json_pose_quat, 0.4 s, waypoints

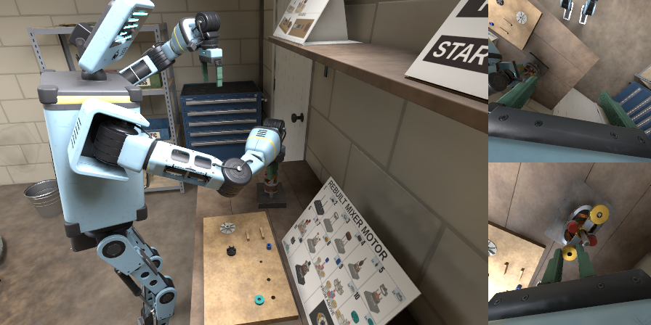R 551 -240 960, 0 0 -100, 96 27 0, 24. L 431 11 1317, 0 0 -100, 0 100 0, 110. Base. Camera -54 -992 1547, 46 74 -48, 84 -54 -2
{"right": {"position": [0.551, -0.240, 0.960], "rotation": [0.000, -0.604, -0.797, 0.001], "gripper": 0.024}, "left": {"position": [0.431, 0.011, 1.317], "rotation": [0.001, 0.000, -1.000, 0.000], "gripper": 0.110}, "base": [0.000, 0.000, 0.000]}

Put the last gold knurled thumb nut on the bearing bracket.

{"right": {"position": [0.551, -0.240, 0.958], "rotation": [-0.001, -0.829, -0.559, -0.002], "gripper": 0.012}, "left": {"position": [0.432, 0.011, 1.317]}, "base": [0.000, 0.000, 0.001]}
